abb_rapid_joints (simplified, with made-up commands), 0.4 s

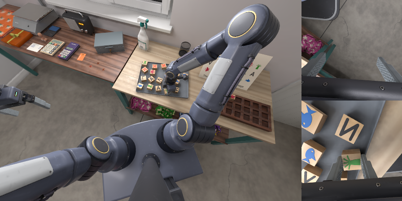R joints 15 34 13 124 -56 33 -42, 366 -222 30, 0 0 -100, -100 4 0, 36. L joints 26 -10 0 105 -18 76 -23, 289 412 294, 0 0 -100, 0 100 0, 110. Torso joints 427. Base. Head -14 66. Camera 29 -15 709, 39 -10 -91, -25 -97 0
T_ROB_R: MoveAbsJ [15.3,34.3,12.6,124.1,-56.0,33.2,-41.9], v10, fine, tool0;
T_ROB_R: g_MoveTo 36.2;
T_ROB_L: MoveAbsJ [26.5,-9.6,0.1,104.7,-18.3,76.4,-23.4], v10, fine, tool0;
T_ROB_L: g_MoveTo 110.0;
Set_torso [426.7];
Set_base [0.0,0.0,0.0];
Set_head [-14.4,65.9];

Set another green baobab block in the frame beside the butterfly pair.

T_ROB_R: MoveAbsJ [17.0,28.8,16.8,124.2,-49.4,38.2,-47.4], v80, fine, tool0;
T_ROB_R: g_MoveTo 29.2;
